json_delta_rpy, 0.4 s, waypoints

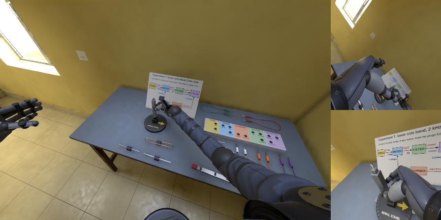R 726 -70 174, 38 69 -62, 87 -49 0, 7, tips 16 30 124, 16 60 126, 7 45 63, -10 43 56, -22 41 51. L 457 317 491, 42 -90 -11, -90 -43 4, 96, tips 15 12 123, 21 -106 124, 4 -106 125, -13 -107 122, -28 -104 102. Base. Head -12 45. Camera 130 -17 755, 69 -15 -71, -21 -98 0

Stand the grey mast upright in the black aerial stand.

{"right": {"position": {"x": -1.6, "y": 1.1, "z": -26.0}, "rotation": {"roll": -0.6, "pitch": -1.2, "yaw": -0.4}, "grip": 0.00, "thumb": {"thumb_x": 2.5, "thumb_y": 20.4, "thumb_z": -6.9}, "index": {"index_x": 3.4, "index_y": -19.4, "index_z": -7.8}, "middle": {"middle_x": 0.0, "middle_y": 0.1, "middle_z": 0.0}, "ring": {"ring_x": -0.1, "ring_y": 0.3, "ring_z": -0.2}, "little": {"little_x": 0.4, "little_y": 0.0, "little_z": 0.0}}, "left": {"position": {"x": -0.3, "y": 0.0, "z": 0.1}}}
